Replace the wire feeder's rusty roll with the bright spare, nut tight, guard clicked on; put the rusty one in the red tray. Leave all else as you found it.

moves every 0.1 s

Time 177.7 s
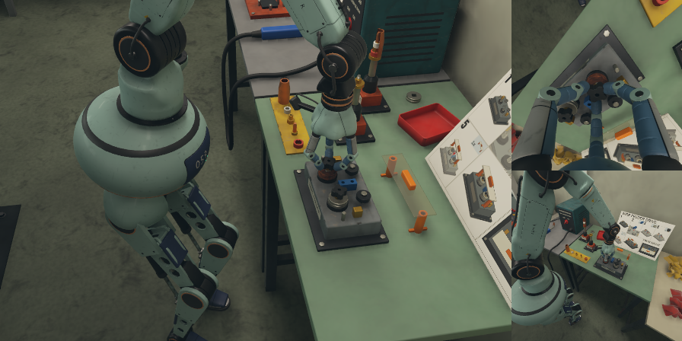C543 R541685459500600500590500543023t500479646i515509645m483509646e487559486

R500499502500442501500
R500499502500443501500
R499499501500443501500
R499499501500444500500
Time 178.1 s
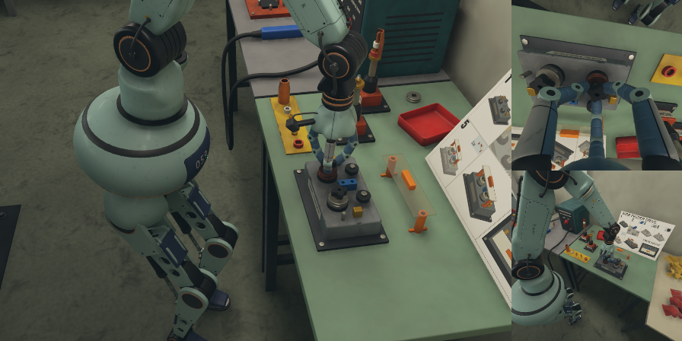C543 R541685459500600499513501599023t500479647i516509645m483509645e488559486

R499499501501445500500t500515493i490489493
R499499501500444501500
R499499501500443501500
R499499501500447500500
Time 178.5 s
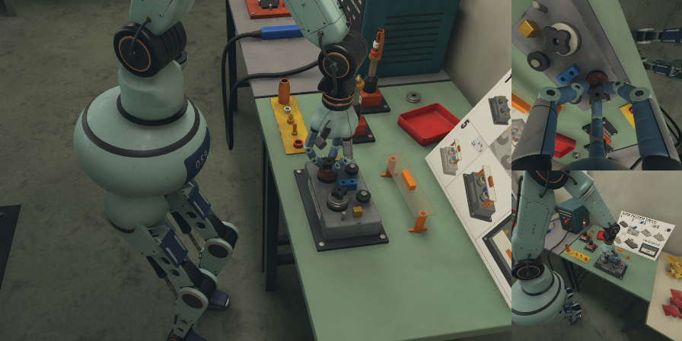C543 R541685459500600500434500575023t500479646i516509645m484510645e488559486

R499499500500468500500
R499499500500489500500
hold
Rt500513494i492490494m510493494
Rt500510496i493492496m509494496
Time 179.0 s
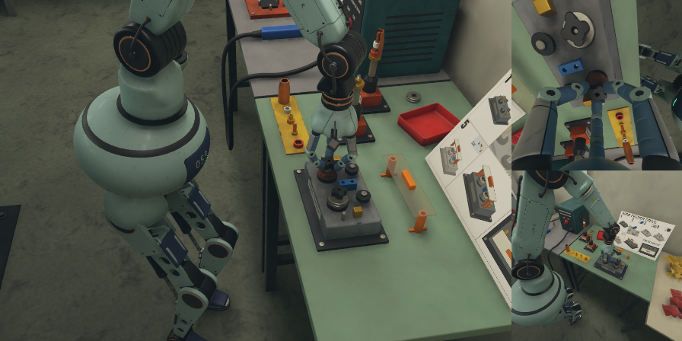C543 R541685460500600500421500562023t500479647i517509645m484510645e487559486

Rt500504499i498497499m503498499
R499499500500501500500t500499500i501501500m499501500
R499499500500503500500t500497500i503502500m498502500
R499500500500509500500t500496500i504502500m497502500
R500500500500528500500
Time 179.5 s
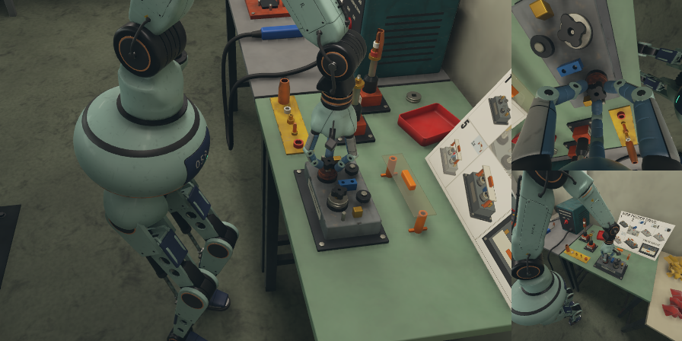C543 R541685460500600500426501567029t500475647i519510646m482511646e487559486

R500500500500547500500i502501500m498501500
R500500500500555500500i501501500m498501500
R500500500500557500500i501502500m498501500
R500500500500558500500i502502500m498501500
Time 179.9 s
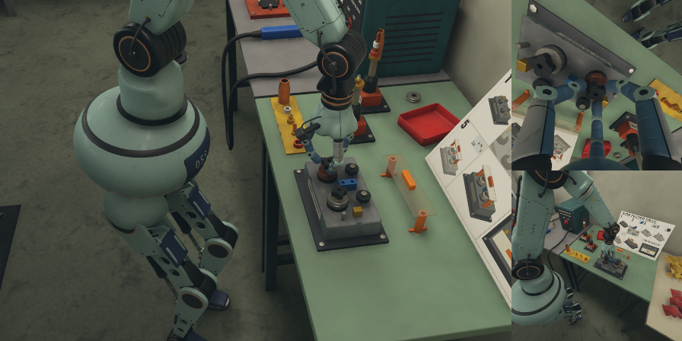C543 R541685460500600500495500600034t500474647i521512646m479513646e487559486

R500500500500557499500i502501501
R500500500500558499500m498500501
R500500500500557500500
R500500500500557500500
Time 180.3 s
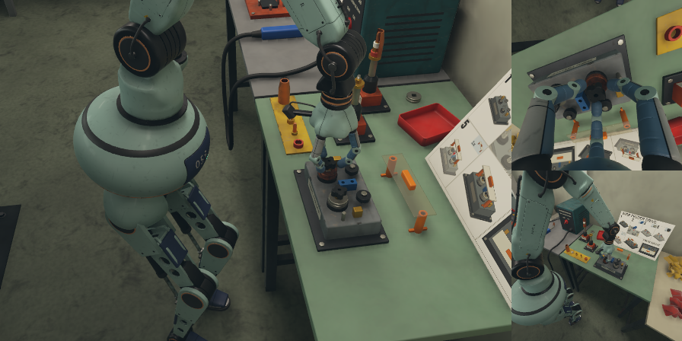C543 R541685460500600500574500568037t500474647i523513647m477513647e487559486

R500500500500557500500
R500500500500558499500i500501500
R500500500500557499500
R500500500500557500500
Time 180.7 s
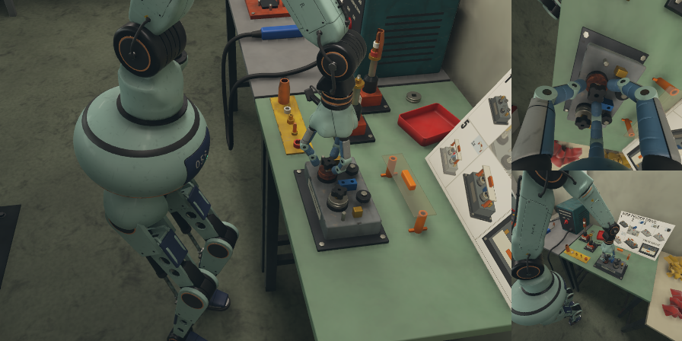C543 R541685460500600500600500498037t500474647i523513647m477513647e487559486

R500500499500557500500
R500500500500557499500
R500500500500557499500
R500500500500557500500
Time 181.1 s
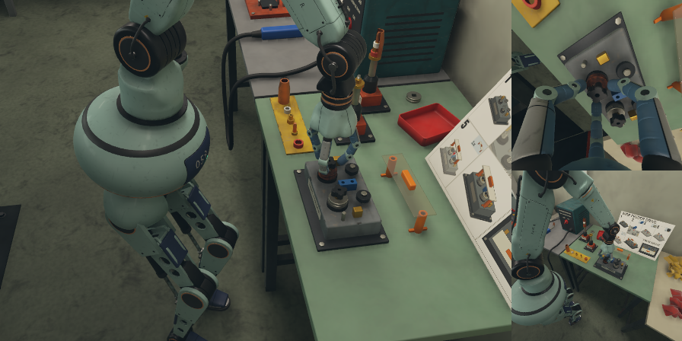C543 R541685460500600500554500416037t500474647i523514647m477513647e487559486

R500500500500558500500
R500500500500557499500
R500500500500557499500
R500500500500558500500
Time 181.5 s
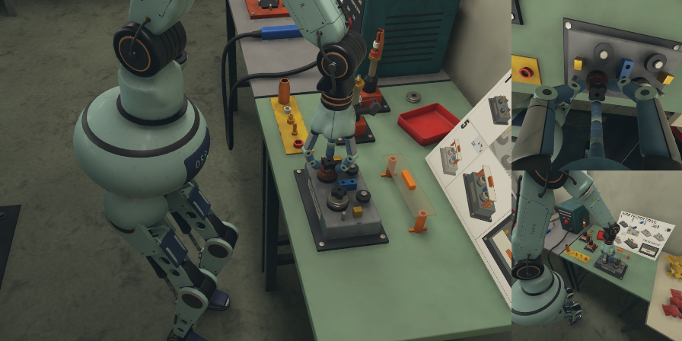C543 R541685459500600500469500405037t500474647i523514647m477513647e487559486

R500500500500558500500
R500500500500558500500
R500500500500558500500
R500500500499557500500
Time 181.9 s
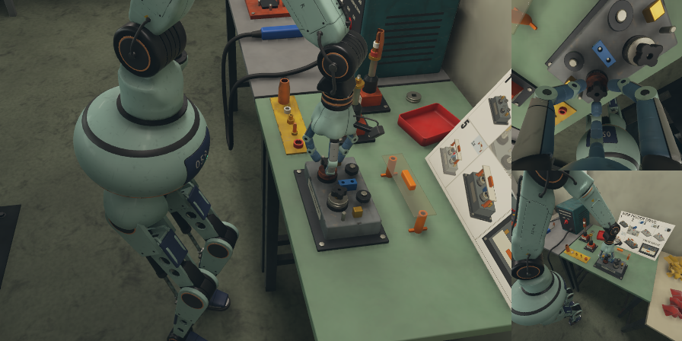C543 R541685459500600500412500453037t500474647i523514647m477513647e487559486

R500500500499554500500
R500500500500534499500
R500500500
R500500500500502500500
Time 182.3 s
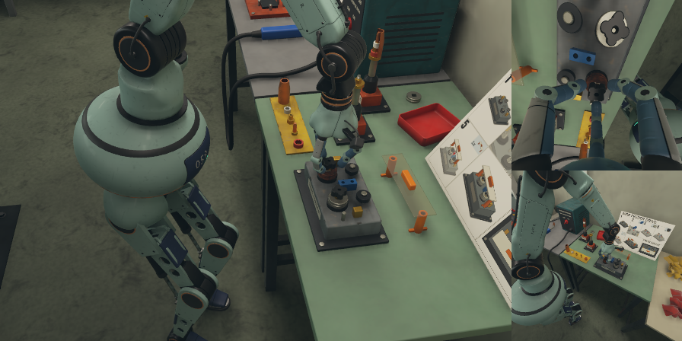C543 R541685459500600500401500514037t500474647i523514647m477513647e487559486

hold
hold
R500500500500499500500t500506500i495497500m505497500
hold
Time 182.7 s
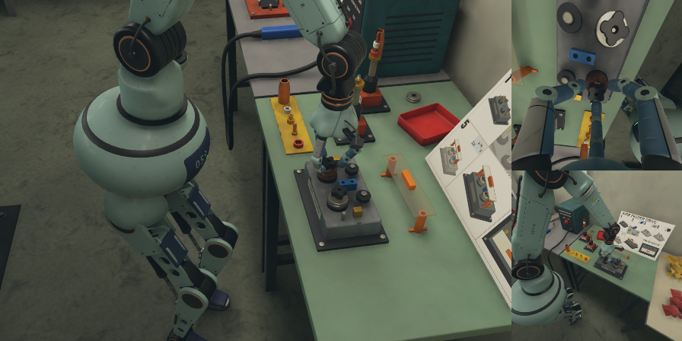C543 R541685459500600500401500514037t500474647i523514647m477513647e487559486

R500500500500499500500t500506500m505497500
Rt500502499m503499499
R500500500500497500500t500506497i493496497m507497497
R500500500500491500500t500510495i487492494m512494494
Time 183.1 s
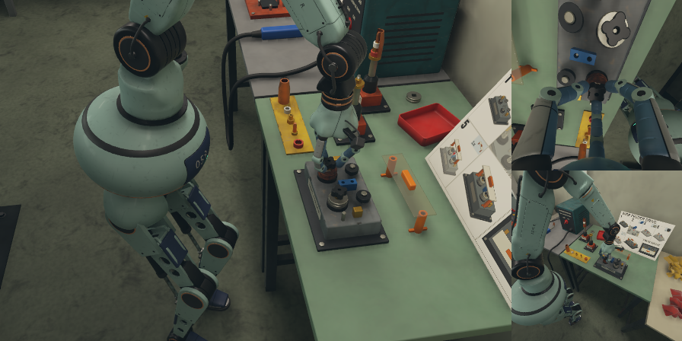C543 R541685459500600500401500511026t500479647i519512647m483510646e487559486

R500500500500473500500t500513494i484490491m514492492
R500499500500454500500t500510496i487491493m511495495
R500499500500444501500
R500499500500443501500t500511495i486489492m512495494
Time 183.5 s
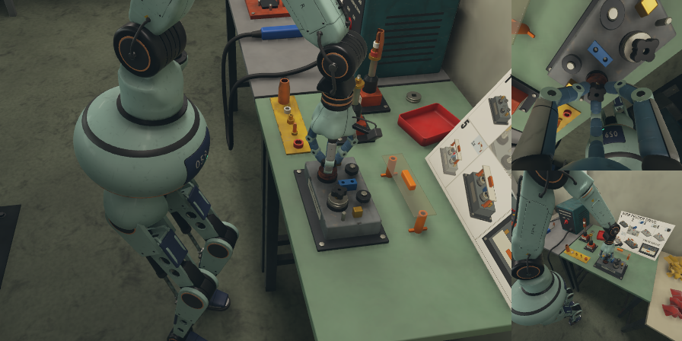C543 R541685459500600500407500462023t500481646i518512646m484508645e488559486

R500499500500443500500t500512495i485488491m514494493
R500499500500443500500t500513494i484487490m515494492
R500499501500442500500
R500499501500443500500m515495492
